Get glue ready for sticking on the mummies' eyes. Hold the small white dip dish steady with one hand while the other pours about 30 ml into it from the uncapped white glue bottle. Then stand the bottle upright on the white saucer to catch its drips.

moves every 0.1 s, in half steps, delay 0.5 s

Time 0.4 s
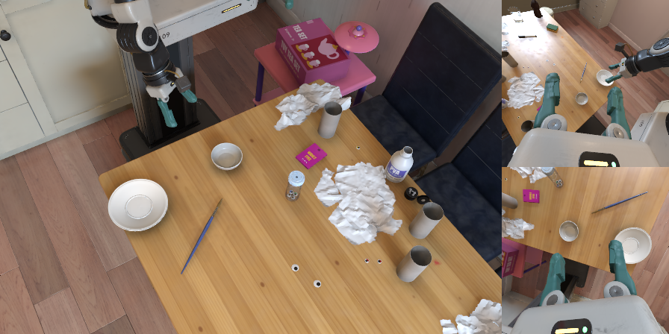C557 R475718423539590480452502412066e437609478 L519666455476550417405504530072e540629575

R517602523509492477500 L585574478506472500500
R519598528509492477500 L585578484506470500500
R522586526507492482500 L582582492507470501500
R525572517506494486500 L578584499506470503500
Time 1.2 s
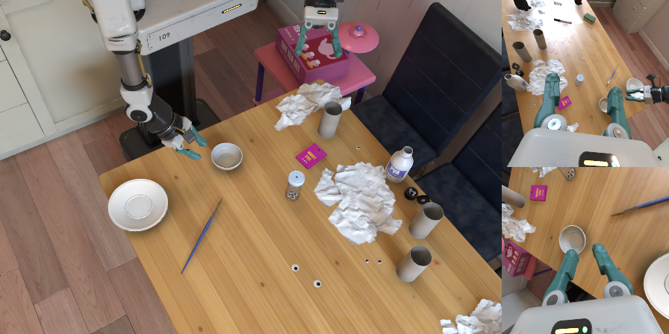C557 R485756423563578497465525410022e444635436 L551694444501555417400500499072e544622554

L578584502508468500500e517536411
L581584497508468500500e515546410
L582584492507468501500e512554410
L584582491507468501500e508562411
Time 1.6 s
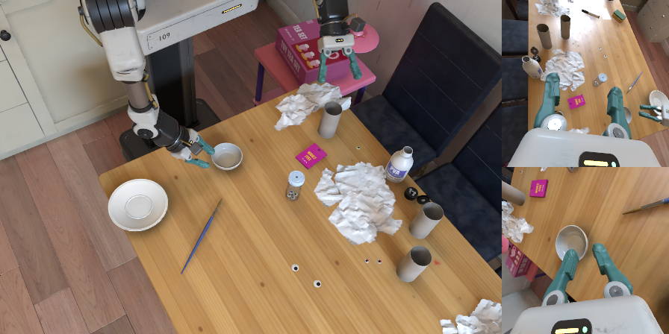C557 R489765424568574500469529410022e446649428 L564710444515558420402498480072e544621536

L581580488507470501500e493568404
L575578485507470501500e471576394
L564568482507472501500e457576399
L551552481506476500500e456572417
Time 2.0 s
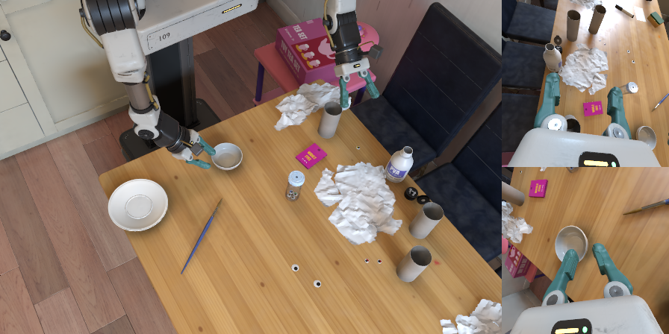C557 R490766424568573500469529409022e447650428 L583730443533563429410498457072e549628518

L534536483503482500500e464560440
L521522488501488499500e474544462
L510512493501492499500e483526477
Le492514489
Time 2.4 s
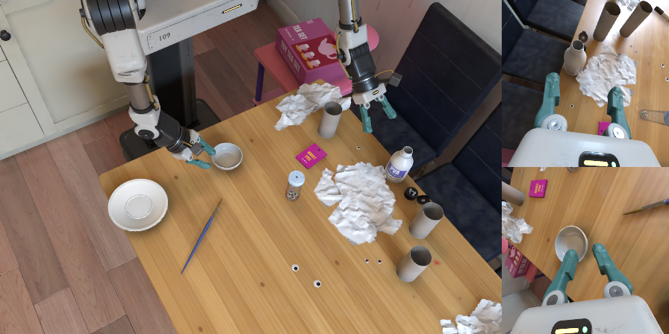C557 R490766424568573500469529409022e446650428 L600748440545566440421499439072e548643499

hold
hold
hold
hold
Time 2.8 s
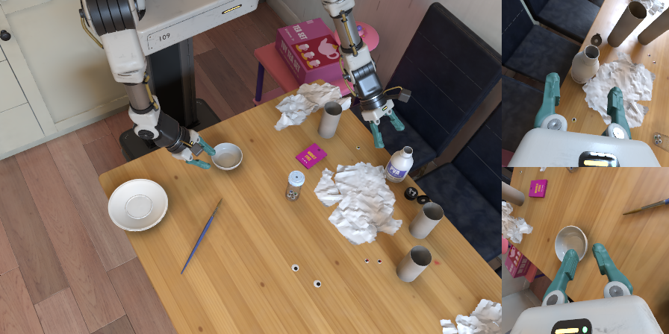C557 R490766424568573500469529409022e446650428 L607754437550568446427500431072e541654487

hold
R500496503 L499498504
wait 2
R499500501 L500498500
R504504501 L504504496
R510510502 L511514489499500501500e506526494
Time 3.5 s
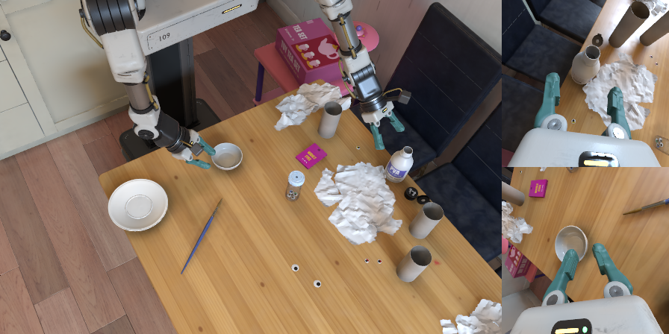C557 R490766424568573500469529409022e446650428 L607755436552568448428500430072e540656485

R518520502 L521528479e506548489
R524528502 L529540469e504566487
R525530503 L531544466e510578490
R524526502 L531542466e516574502
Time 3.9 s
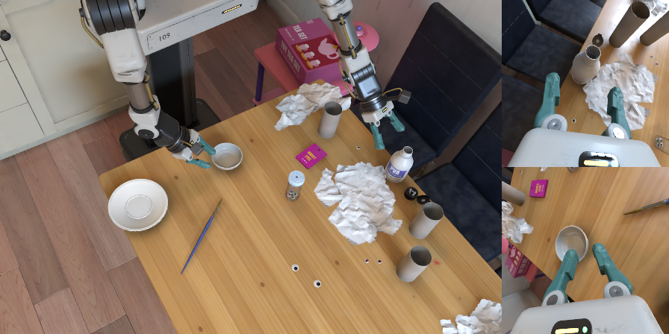C557 R490766424568573500469529409022e446650428 L607755436552568448428500430072e540656485

R518520502 L527534473e524562510
R516516504 L521528479e521554516
R511510503 L513516487
R507504501 L507508493
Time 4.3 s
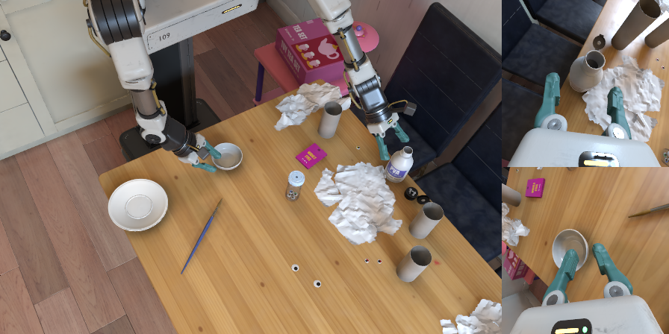C557 R494771424568573500469529409022e449654427 L612762431551568447428500430072e541665483

hold
hold
hold
R499498501501500499478 L499498501500500500482
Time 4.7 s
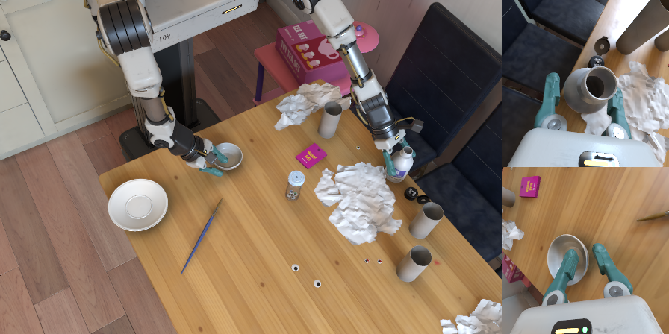C557 R498776425568573500469529410022e452659426 L618770425551568447428500430072e545678485

hold
R500500500500500500500
hold
R499498501
hold
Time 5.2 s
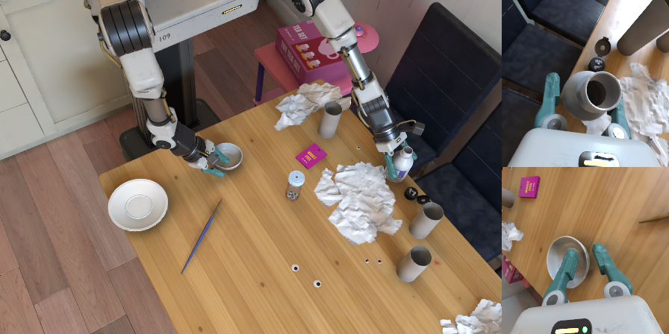C557 R499776425568573500469529409022e452660426 L618771425551568447428500430072e547681486

L497496503
L497488503
L496472501
L491450503500500500490
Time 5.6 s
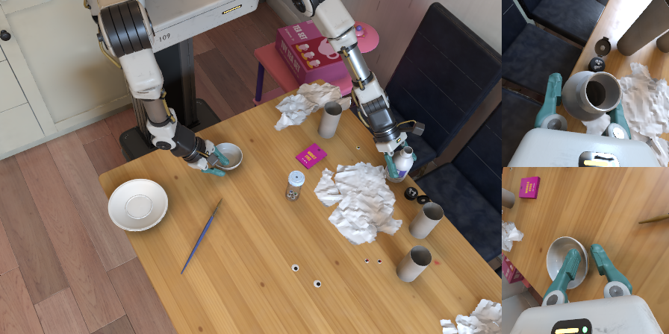C557 R499776424568573501469530410016e452660426 L618771424551568447428500430066e547681486

L484432504
L482436504
L482452504
L489474503
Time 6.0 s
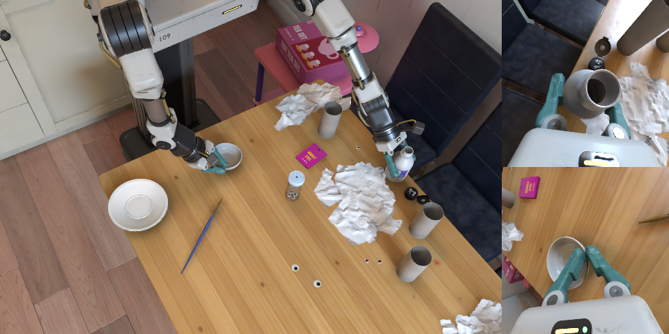C557 R499776424568573500469530410001e452660426 L618770425551568447428500430060e546680486

hold
hold
hold
hold
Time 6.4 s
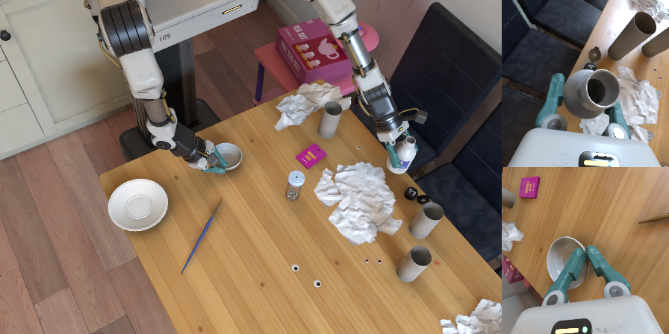C557 R499776424568573500469529410001e452660426 L616759425551568447428499430059e544668484

hold
L487498504500502503500
L474498505501506507500
L452496508503512514500
L429496513505518523500
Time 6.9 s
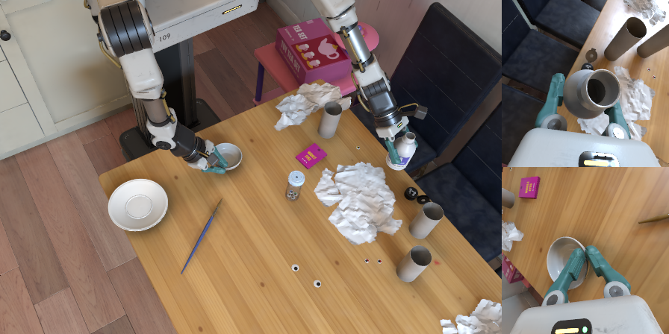C557 R499776424568573500469529410001e452660426 L615756425551568447428500430058e543664484

L404498516505524531500
L385498517505528537500
L387496516507530535500
L397490514505528531500e605536635
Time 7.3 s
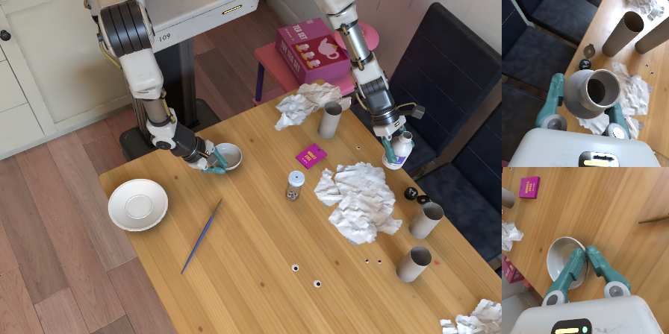C557 R499776424568573501469530410001e452660426 L611756426547570447427498432058e543663485

L404482513501526530500e581556623
L384490519504528535500
L375490518507530538500
L371496520509532538500
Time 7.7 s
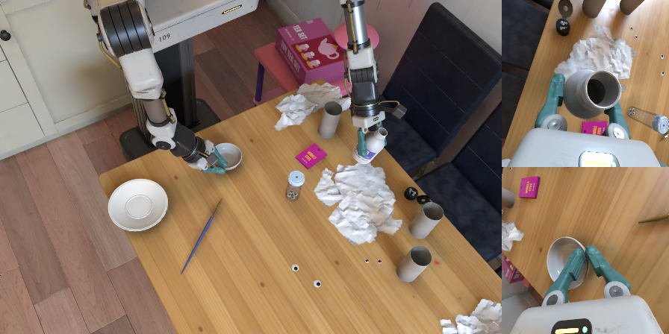C557 R499776424568573501469530410001e452660426 L594757429525579445420485442058e552653497

L371504520512530535500
L372508521517528531500
L371512523519528528500
L371516525521528527500
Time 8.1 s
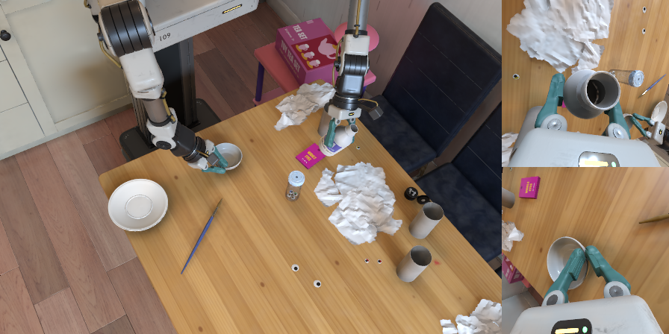C557 R499776425568573500469529410001e452660426 L569755432492584447415466460058e569661520

L374516525521526527500
L374516525521526527500
L374516525521526527500
L377516526522526526500
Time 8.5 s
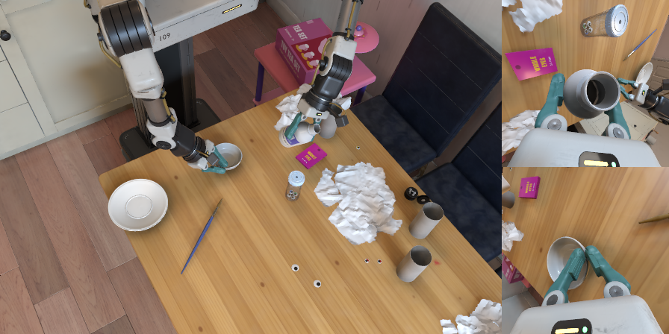C557 R499776424568573500469529410001e452660426 L543756436462584461418450473058e572672525

L387514524524524527500
L402514520527520527500
L422510518531516529500
L446506514535510530500
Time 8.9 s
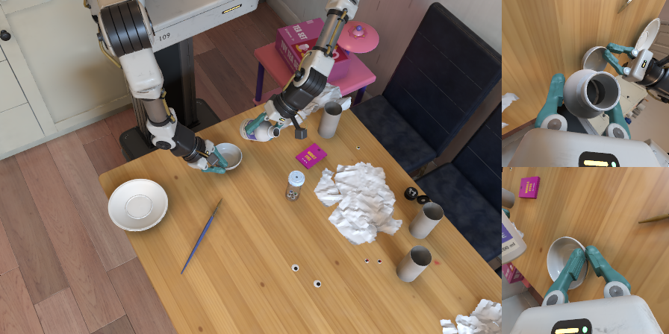C557 R499776424568573500469529410001e452660426 L520760441443580479423440479058e570680517

L469500508536506532500
L486492503539502532500
L496484501542500532500e458554483
L501476499542500529500e458548485
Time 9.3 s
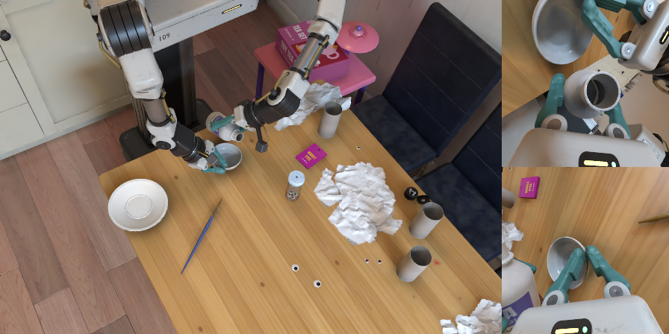C557 R499776424568573500469529410001e452660426 L494764446426567507434428479058e563691507

L503470497541500527500e461528477
L504464496536500526500e466508471
L506462494531500523500
L504466496525500517500
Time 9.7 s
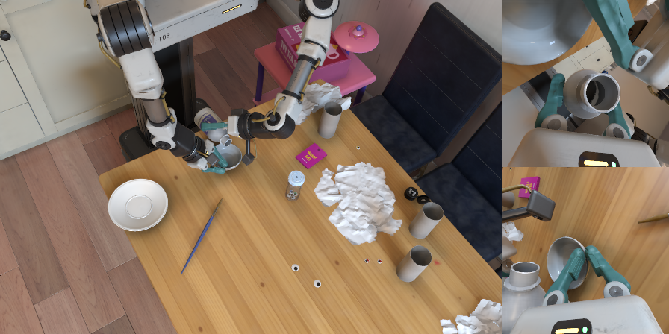C557 R499776424568573500469529410001e452660426 L488763447414543525450423460058e555702501

L503472497518500513500
L501482499511500509500e489498489
L500488500507500504500
hold
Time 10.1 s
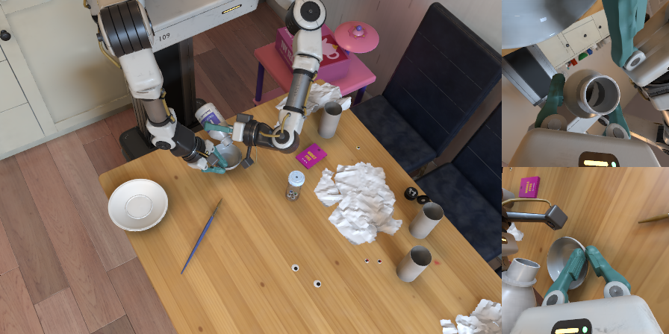C557 R499776424568573500469530410001e452660426 L489757446408517534464429439058e547708497

hold
hold
hold
L500490503503504506500
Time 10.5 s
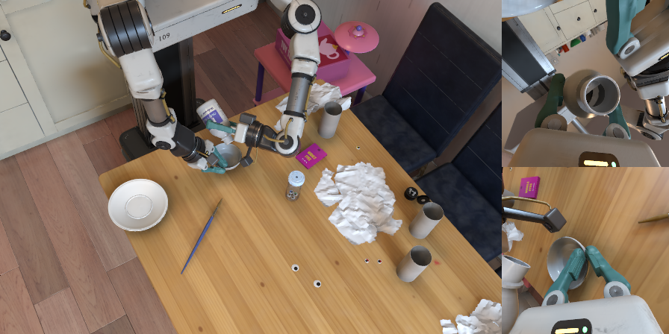C557 R499776424568573500469529410001e452660426 L490752445407505535470435430058e544709494

L501486504504508510500
L501488504
L500494503500504503500
hold
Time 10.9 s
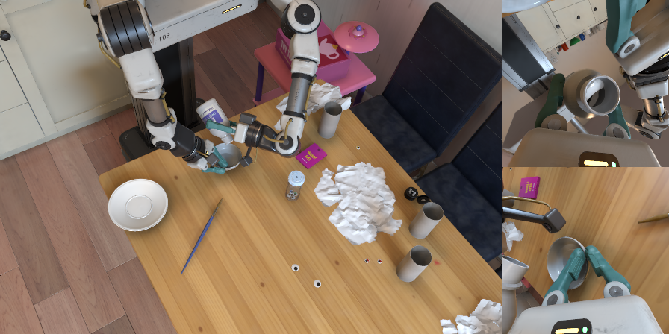C557 R499776424568573500469530410001e452660426 L490752445407505535470435430058e544708494

hold
hold
hold
hold
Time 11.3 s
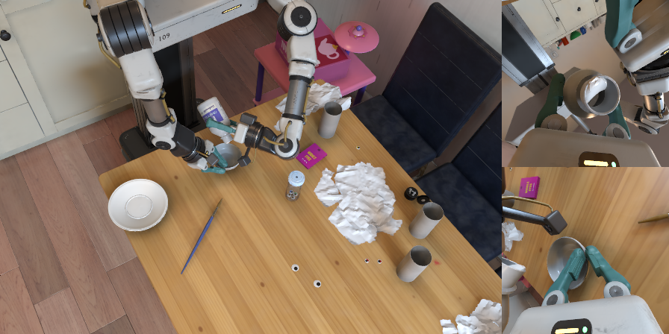C557 R499776424568573500469530410001e452660426 L490750445408500539471435430058e542709493

hold
hold
hold
hold
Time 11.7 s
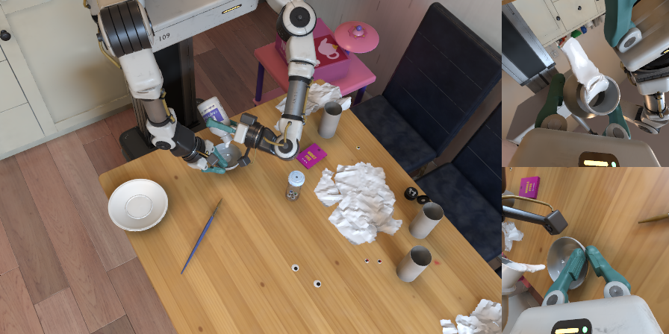C557 R499776424568573500469530410001e452660426 L490750445408500540470435430058e541709492

hold
hold
hold
hold
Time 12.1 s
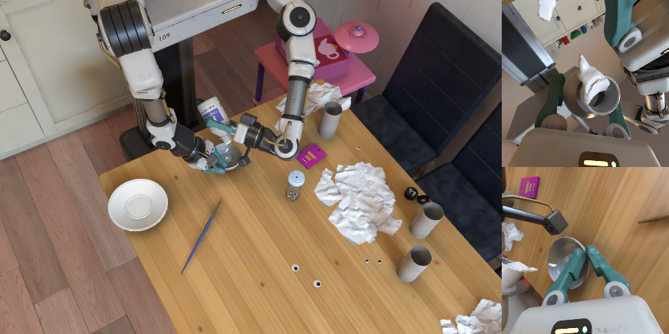C557 R499776424568573500469530410001e452660426 L490750445408500540470435430058e541709492

hold
hold
hold
hold
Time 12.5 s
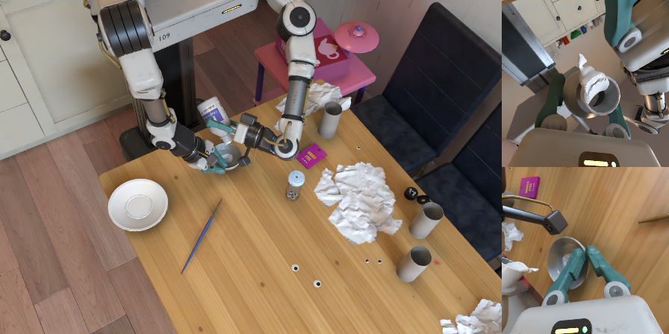C557 R499776424568573500469530410001e452660426 L490750445408500540470435430058e541709492

hold
hold
hold
hold
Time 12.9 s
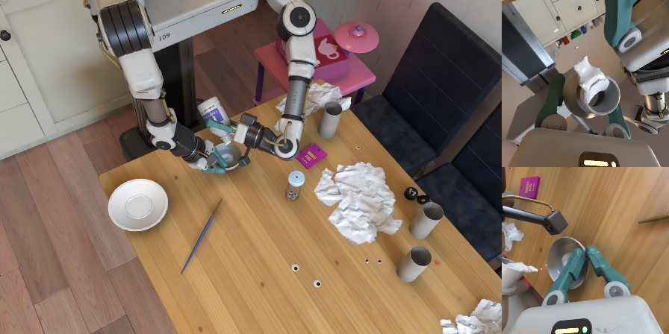C557 R499776424568573500469530410001e452660426 L490750445408500540470435430058e541709492

hold
hold
hold
hold
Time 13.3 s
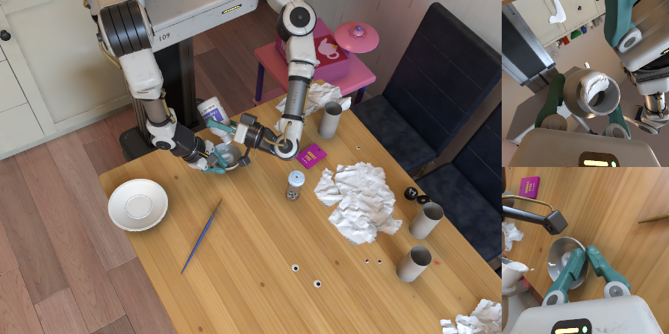C557 R499776424568573500469530410001e452660426 L490750445408500540470435430058e541709492

hold
hold
hold
hold
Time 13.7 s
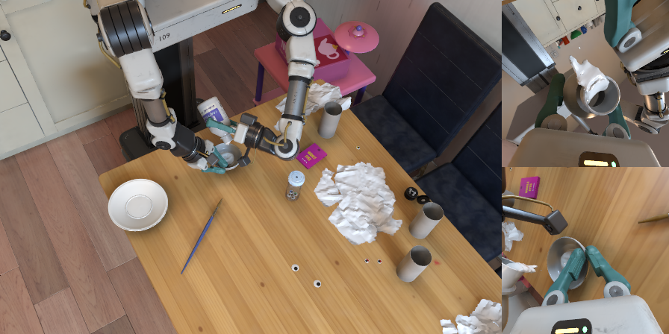C557 R499776424568573500469530410001e452660426 L490750445408500540470435430058e541709492

hold
hold
hold
hold
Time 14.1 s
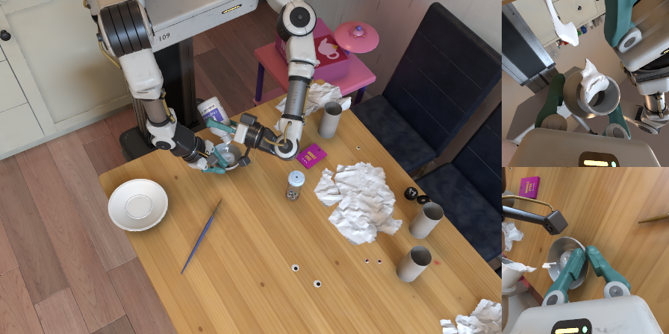C557 R499776424568573500469530410001e452660426 L490750445408500540470435430058e541709492

hold
hold
hold
hold
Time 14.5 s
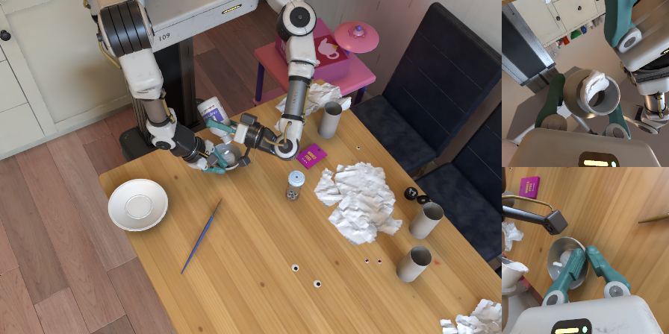C557 R499776424568573500469530410001e452660426 L490750445408500540470435430058e541709492

hold
hold
hold
hold
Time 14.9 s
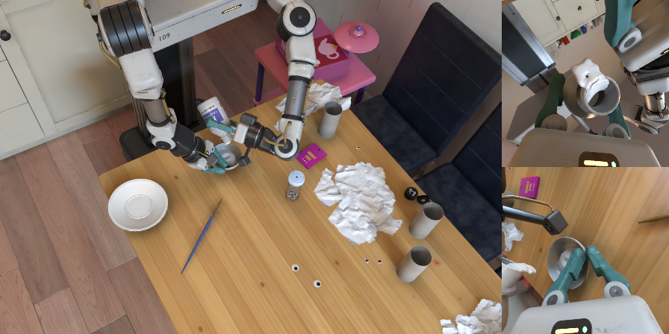C557 R499776424568573500469530410001e452660426 L490750445408500540470435430058e541709492

hold
hold
hold
hold
